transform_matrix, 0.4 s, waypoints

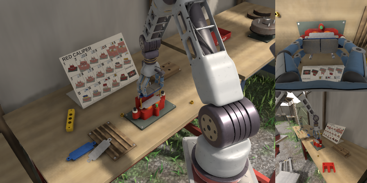R 401 -496 984, 0 0 -100, 75 66 0, 94, tips 19 -57 147, 18 53 147, -18 52 147, -18 -56 146. Base. Camera 420 529 1752, 4 -79 -61, -100 -1 -5
matrix: -0.664 0.747 0.002 0.401 0.747 0.664 0.001 -0.496 -0.001 0.003 -1.000 0.984; gripper: 0.094; thumb: 0.019 -0.057 0.147; index: 0.018 0.053 0.147; middle: -0.018 0.052 0.147; ring: -0.018 -0.056 0.146
base: 0.000 0.000 0.000

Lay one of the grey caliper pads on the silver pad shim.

matrix: -0.664 0.748 0.002 0.402 0.748 0.664 -0.002 -0.493 -0.003 0.000 -1.000 0.981; gripper: 0.079; thumb: 0.019 -0.043 0.149; index: 0.018 0.027 0.146; middle: -0.018 0.027 0.146; ring: -0.018 -0.027 0.146
